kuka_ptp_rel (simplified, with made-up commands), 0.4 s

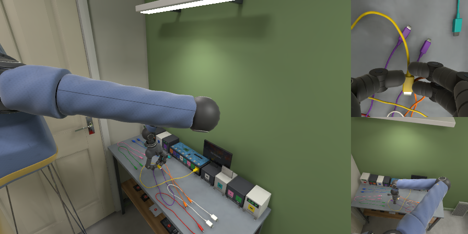R joints 78 44 -111 115 -63 -32 165, 639 -218 68, 21 -2 -98, 97 -13 21, 6, tips 0 -18 159, 15 7 161, -15 15 161. Torso joints 891. Base. Camera 36 -882 814, 69 60 -41, 66 -75 1

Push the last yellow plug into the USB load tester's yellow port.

PTP_REL {A1 -0.84, A2 -0.29, A3 0.27, A4 -0.55, A5 -0.61, A6 -0.62, A7 3.98}
GRIP(0.0)
